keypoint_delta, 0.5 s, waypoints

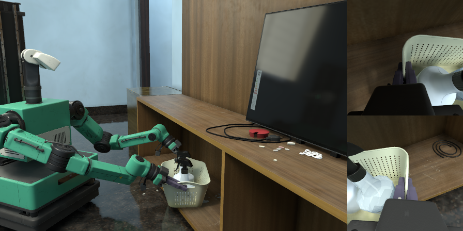R 43 571 1230, 85 50 15, 1 27 -96, 3. L 81 572 1516, 70 69 -19, 1 -27 -96, 3. Camera 719, 0 21 98, 100 0 0

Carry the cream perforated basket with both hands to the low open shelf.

R500505499499499498499497507 L500504500500502504500500495
